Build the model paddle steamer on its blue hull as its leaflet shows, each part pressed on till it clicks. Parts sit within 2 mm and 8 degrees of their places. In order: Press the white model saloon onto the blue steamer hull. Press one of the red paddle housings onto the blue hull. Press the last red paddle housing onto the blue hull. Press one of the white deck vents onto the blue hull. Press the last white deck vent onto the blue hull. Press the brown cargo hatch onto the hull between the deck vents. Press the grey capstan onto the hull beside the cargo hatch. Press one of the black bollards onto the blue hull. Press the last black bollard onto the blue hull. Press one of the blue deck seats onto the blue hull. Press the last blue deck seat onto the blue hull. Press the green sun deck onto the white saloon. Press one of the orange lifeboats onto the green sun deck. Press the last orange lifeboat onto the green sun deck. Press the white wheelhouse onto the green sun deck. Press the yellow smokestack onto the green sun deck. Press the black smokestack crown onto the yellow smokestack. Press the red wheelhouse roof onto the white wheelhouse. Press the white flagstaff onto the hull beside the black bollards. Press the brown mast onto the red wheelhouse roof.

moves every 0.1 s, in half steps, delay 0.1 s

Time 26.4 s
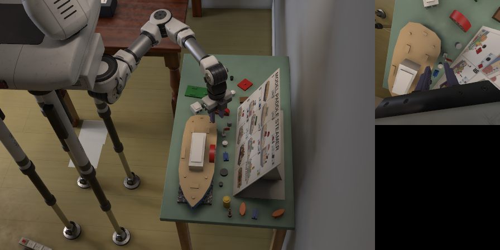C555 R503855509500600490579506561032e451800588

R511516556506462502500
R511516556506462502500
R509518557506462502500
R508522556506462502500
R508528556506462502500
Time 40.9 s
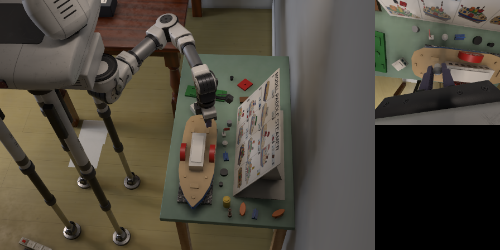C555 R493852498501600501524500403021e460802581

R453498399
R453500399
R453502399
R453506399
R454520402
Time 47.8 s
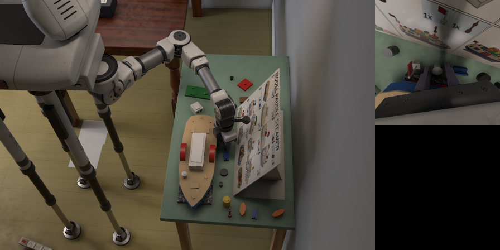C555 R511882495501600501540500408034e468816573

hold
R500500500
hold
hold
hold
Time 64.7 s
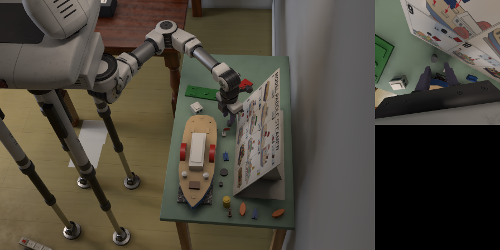C555 R516870519500600500557500418033e455812585

R502524507
R500512500
hold
hold
hold
hold
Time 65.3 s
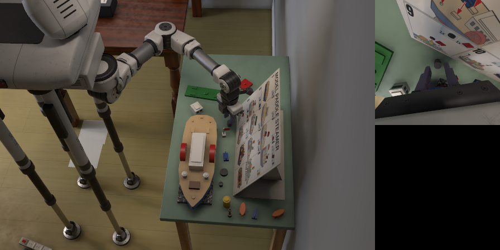C555 R516875521500600500556500417033e454815586

R501508498
R501520498503500500500
R500530500
R500534500500500500500
R500528500
R500516500
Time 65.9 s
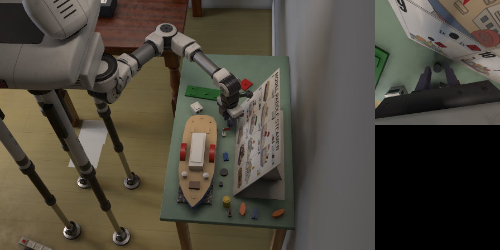C555 R516880521500600501556501417033e454817585

R500506500
hold
hold
R500500500500500500477
hold
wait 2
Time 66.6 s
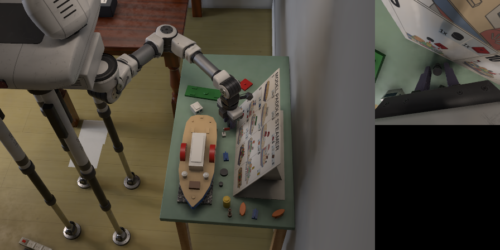C555 R516882520500600501556501417033e454818585

hold
hold
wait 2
R500484497
R496464492
R490438480500502500500
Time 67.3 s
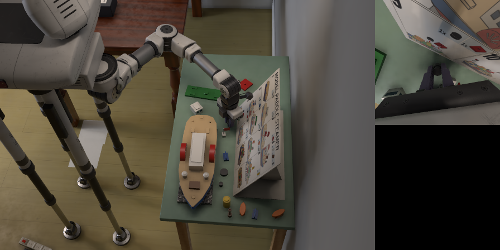C555 R516880520500600501556501417019e454817585

R485422464500506500500
R478424443500508500500e528470483
R470434424500508500500
R464448412500510500500
R463452407500510500500
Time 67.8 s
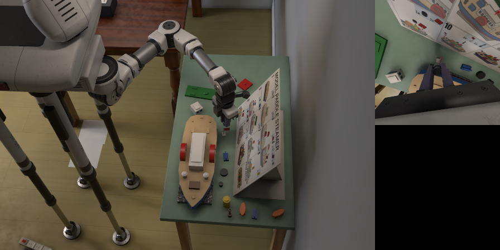C555 R511863507501600501551500414019e459810582

R460460404499510502500
R461460403499510502500
R461466403499512502500e554484438
R459474401500512500500e554488433
R458488400500512500500e552488424
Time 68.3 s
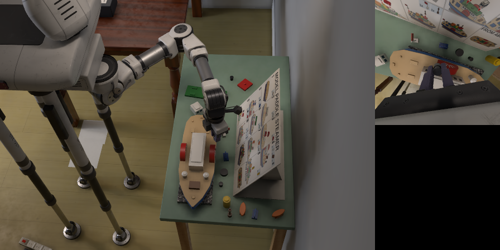C555 R500852482500600501543501410019e472803569

R457498397500512500500e551492416
R459500396500510500500e548494413
R457504397500510500500e544500413
R458516400499512502500
R460524400497512500500
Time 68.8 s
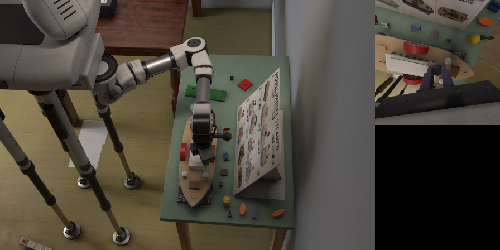C555 R489852455501600501534501406019e485801546

R459530401498510499500
R461530405498510499500
R468530423500508500500
R478528443500506500500
R489526469
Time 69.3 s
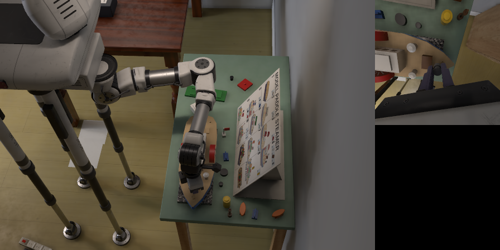C555 R480860432501600501525501403019e492803522

R496520489
R498512499
hold
R500500500
hold
hold
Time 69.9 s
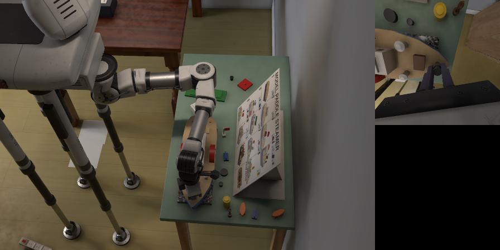C555 R479863430501600501524501403019e492805518

R502504501499502502500
R502510501
R502514501
R502512501
R500512500
R500510500
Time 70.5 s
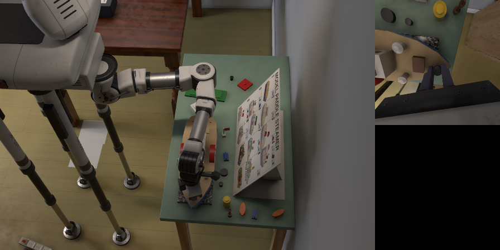C555 R480866430500600500524500403019e492807519

R500510500
hold
R500506500
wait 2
R502502501500500500515
R502500501500500500510
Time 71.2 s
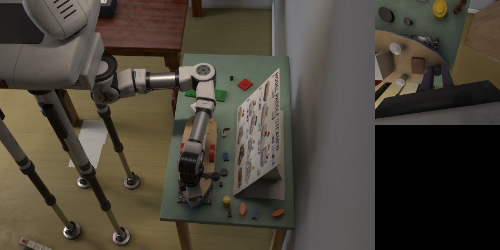C555 R479867430500600500524500403019e492807519

hold
hold
hold
hold
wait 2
R498476499
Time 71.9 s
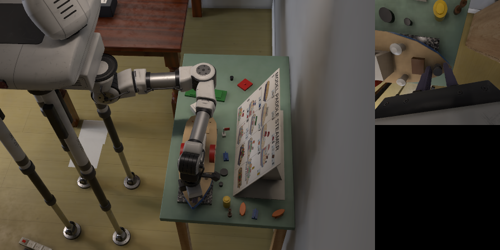C555 R480867430500600500524500403029e492807519

R506454502
R538454509500506500500e499484512
R574472521500512500500
R593498540500514500500
R592520557500516500500
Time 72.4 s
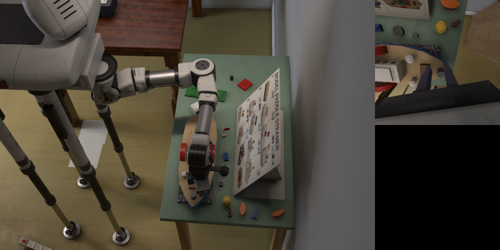C555 R490859433500600500518500402029e492804521

R575544570500516500500
R556558572500514500500
R532564554
R516558532500504497500
R505544514
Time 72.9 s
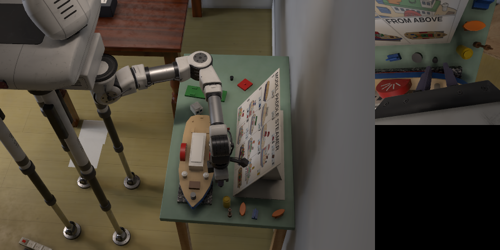C555 R504872448500600500508500400029e489809536

R502528504
R500512500
hold
R500500500
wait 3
R500508500
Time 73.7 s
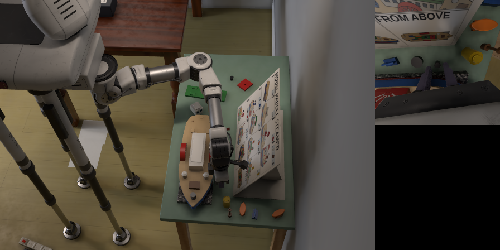C555 R505877449501600500507500400029e488812538

R500516500
R501524498
R501526498
R500520500
R499512502
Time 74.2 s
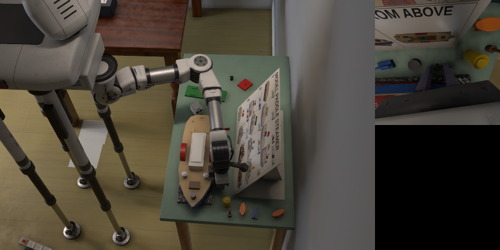C555 R505882449501600500507500400029e488814537

hold
R500502500
R501500498500500500479
hold
R500500500
hold
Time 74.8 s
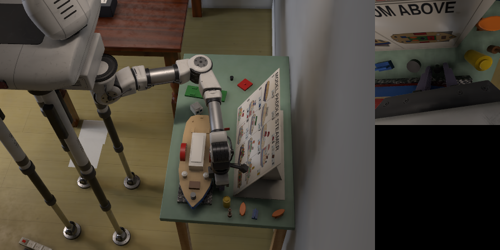C555 R505883449501600500507500400029e488815537

hold
hold
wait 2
R499482502
R499462504
R496434512500498500500e498476513
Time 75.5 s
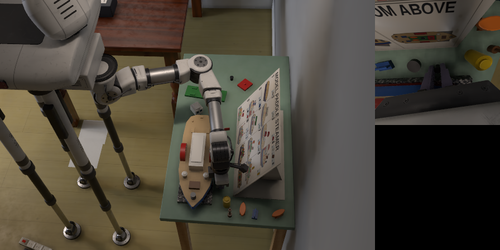C555 R505881449501600500507500400016e488814537

R491414521
R484408538502494501500
R477414557502492501500
R470424573500488503500
R466434585499488502500
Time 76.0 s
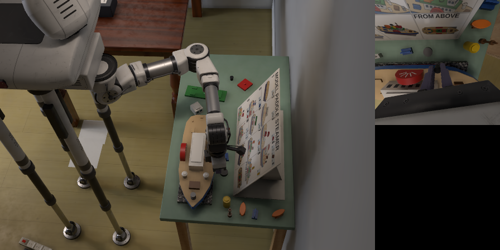C555 R502861457501600501511500401016e486805545

R463458595500486500500
R460480603502484501500
R457494606502484501500
R459500607502484501500
R459508607500484503500e413520592
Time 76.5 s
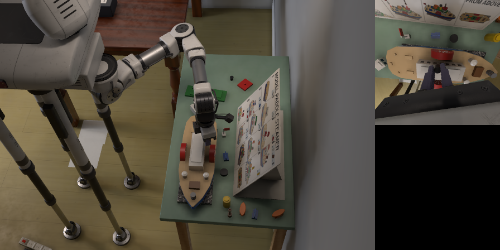C555 R492851481501600500523500403016e472800569

R459518604500484503500
R460528603502484501500
R462536597502486501500
R468538579500488500500
R477536557500490500500
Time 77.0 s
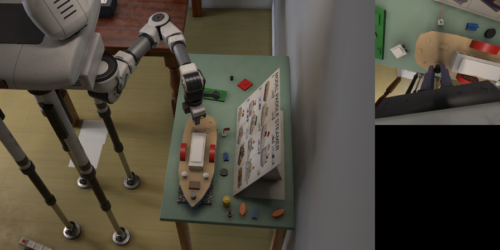C555 R482856508500600500536500407016e447806590

R489528532
R497522510
R500512500
hold
hold
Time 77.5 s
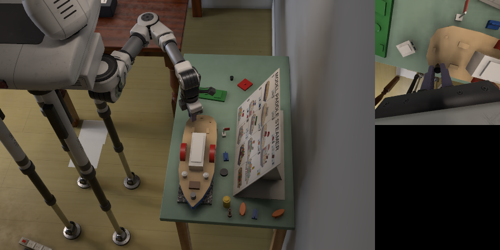C555 R478863516500600500541500409016e437810595

hold
hold
R502508501
R502514501
R500516500
R498514499
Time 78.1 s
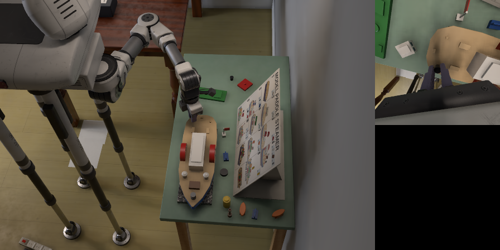C555 R479865516500600500540500409016e437810595

R500510500
R500508500
R500508500
R500508500
hold
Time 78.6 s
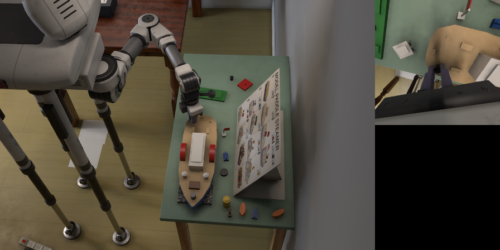C555 R478867516500600500540500409016e437811595

hold
R500502500500500500515
R500500500500500500510
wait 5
R500482500
R504464505
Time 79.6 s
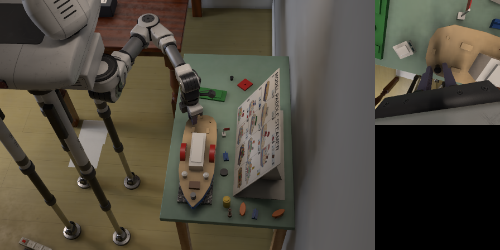C555 R478867516500600500540500409026e437811595

R518458529
R535464554500500500503e470486513
R548480576e459498514
R556496588
R562506594
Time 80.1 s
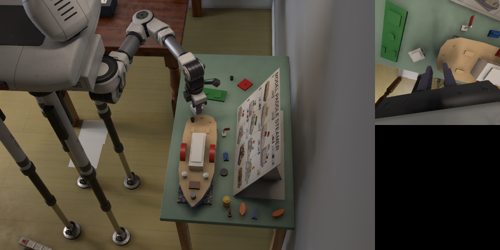C555 R484859525500600500540500409026e431808598

R560512593
R560510593
R560510593
R559510595
R559510595
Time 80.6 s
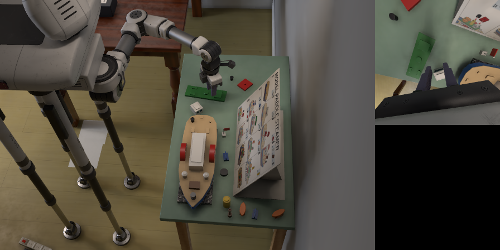C555 R500861550500600500540500408029e426809599

R560514593
R560522590
R556538585
R552550580
R542552564e522526491
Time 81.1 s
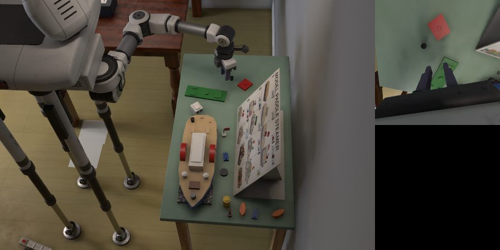C555 R515866573499600500540500409029e429810598

R531544546e519524492
R516534522e509522494
R507524508e505514496
hold
R501504498
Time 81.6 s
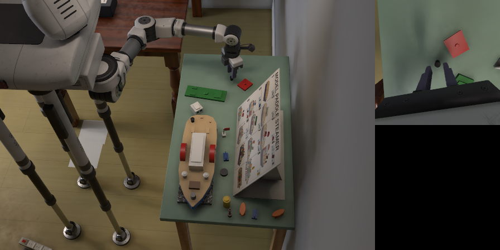C555 R521876584499600500540500409029e433815597

hold
hold
hold
R498506499
R498516499
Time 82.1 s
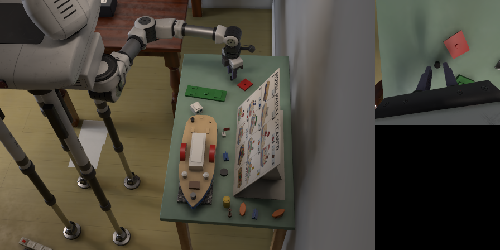C555 R521877584500600501540501409029e433816597

R498524499
R500528500
R500522500
R500514500
hold
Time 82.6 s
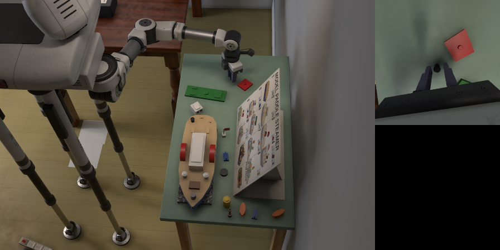C555 R521882583500600500540501409029e432818596

hold
R500500500500498500479
hold
R500500500500500500500
hold
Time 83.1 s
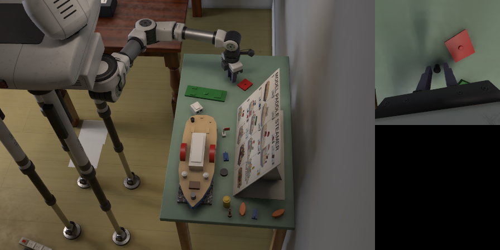C555 R521883583500600501541501409027e432818596

hold
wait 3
R496478495
R494452485
R485430461
R478424436
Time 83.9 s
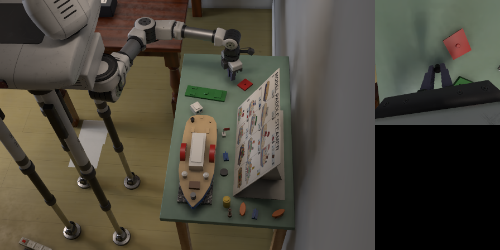C555 R520878582500600501541501409016e432816597

R472426421
R470434414
R464458405e503488500
R461480395
R459496391
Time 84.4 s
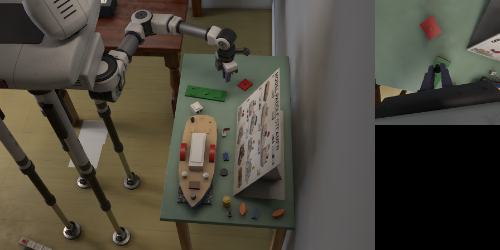C555 R513861562500600501541501409016e431808598

R461498390
R461498390
R461498390
R461498393e546508479
R461500395
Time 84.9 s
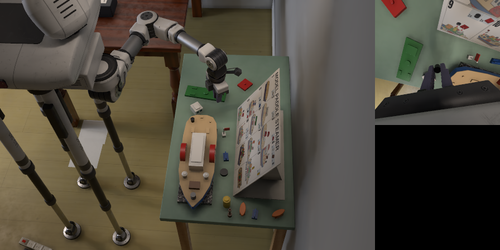C555 R503860534500600501541501409016e438808595

R468504413
R477510435
R487516465
R495518486
hold
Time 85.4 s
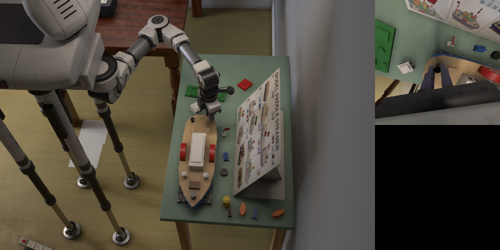C555 R496862514500600501541501409016e448809590

hold
hold
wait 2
R500508500
R500514500
R500516500
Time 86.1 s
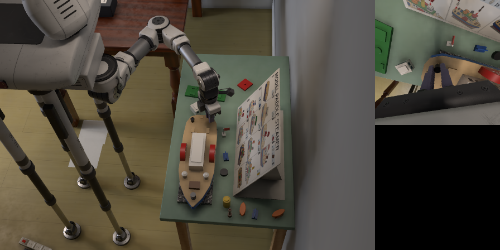C555 R496864514500600500541500409016e448810590

R500512500
R500510500
R500510500
R500510500
R500508500
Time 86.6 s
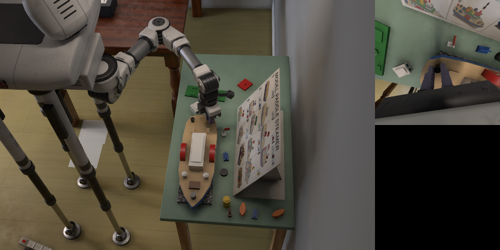C555 R496867514500600500541500409016e448812590

hold
hold
R500504500502500501515
R500500500502500501510
hold
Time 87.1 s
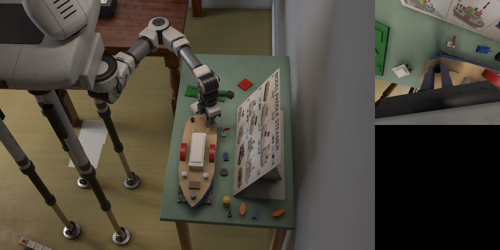C555 R496867514500600501541500409016e448812590

hold
hold
hold
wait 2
R500484500
R502468497500502500500
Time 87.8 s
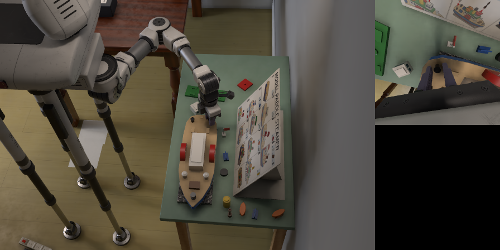C555 R496867514500600501541501409026e448812590

R511458476500508500500
R521460453500516500520
R530476430500522500500
R536496417500526500500
R538514413500528500500
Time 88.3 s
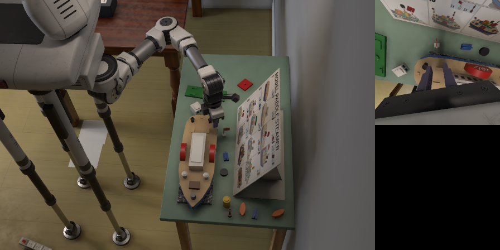C555 R501859503500600501529501404026e457807584

R538528416498528499500
R534544423498526499500e557530435
R528556433500522500500e546534442
R522558451500516500500
R515552471498510499500
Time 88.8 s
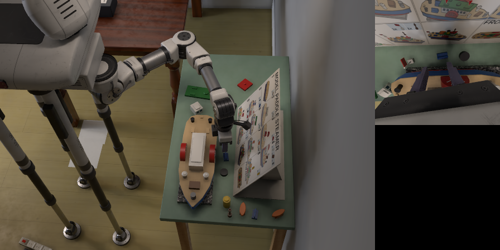C555 R510869483500600501507501400046e474811567

R505538486498506499500
R501524496
R500512500
hold
hold
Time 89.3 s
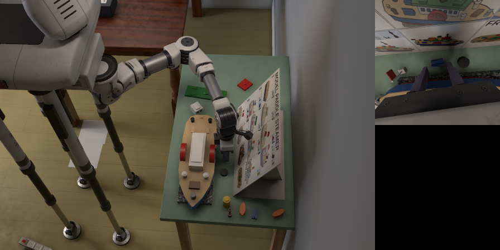C555 R511876481500600501503500400046e476815563

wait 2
R501508498
R501520498
R500530500
R500534500
R500526500
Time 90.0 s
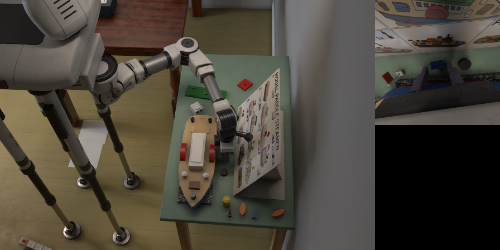C555 R511879481500600500503500400046e476817563

R500516500
hold
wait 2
R500500500500500500477
hold
hold
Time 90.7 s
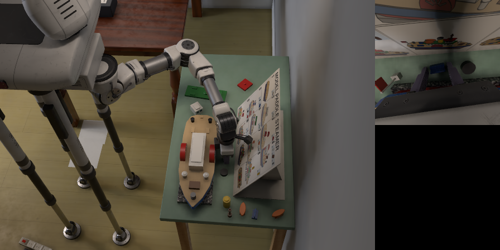C555 R511883481500600500503500400046e476818563

hold
hold
hold
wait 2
R499484502
R498466506
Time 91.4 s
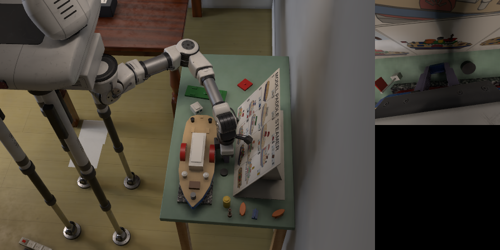C555 R511883481500600500503500400034e476818563

R497446520500502500500
R497434538500504500500
R490426550500506500500e470468543
R482424554500506500500
R468432559502508501500
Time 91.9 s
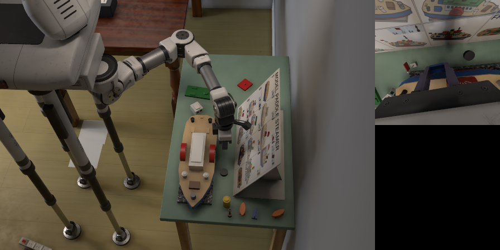C555 R509867489501600500500500400034e472811569

R454444561502510501500
R439462554500510500500
R431482545499510502500
R448512529
R474538511
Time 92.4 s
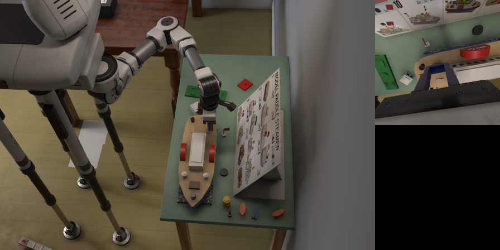C555 R495857502501600500492500400034e458806583

R493540502502500501500
R500528500
R500512500
hold
hold
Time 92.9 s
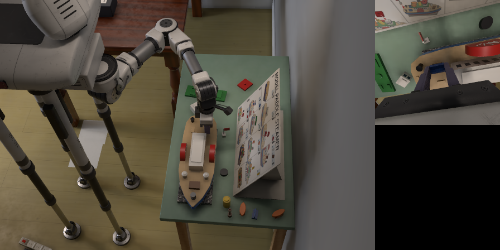C555 R494864503500600501492501400034e456809584

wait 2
R500506500500504500500
R500514500500506500500
R500516500
R502512501
R502510501
R500510500
